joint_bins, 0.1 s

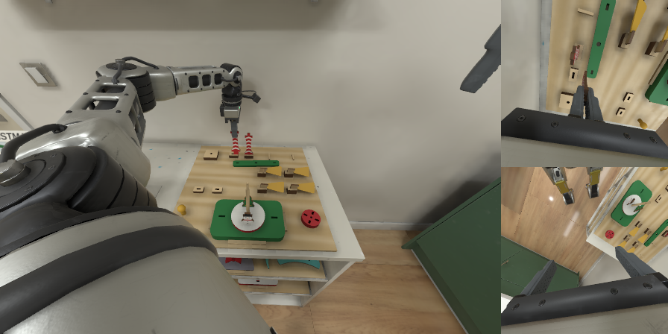R joints 147 14 -105 83 -36 98 -114, 341 -21 462, 0 0 -100, 0 100 0, 110. L joints 100 70 -107 69 -84 84 -47, 457 523 153, 1 0 -100, -71 -70 -1, 5. Torso joints 438. Base. Head 46 42. Camera 98 60 498, 52 54 -67, 72 -69 0

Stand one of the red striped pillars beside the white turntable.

128 128 128 128 128 128 128 255 130 133 130 150 125 130 145 0 128 128 128 128 128 128
